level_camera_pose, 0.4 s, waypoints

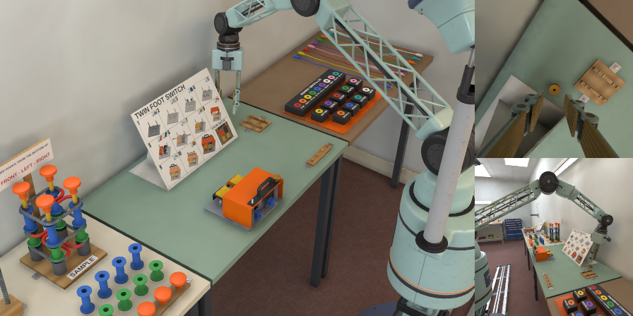R -27 1355 2194, -1 98 -21, 100 -1 -9, 43. Base. Camera 1443, 1 59 81, 100 -1 0
R493839799499598479600499491043 B500500500

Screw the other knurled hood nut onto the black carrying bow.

R493853799501598479600500503043
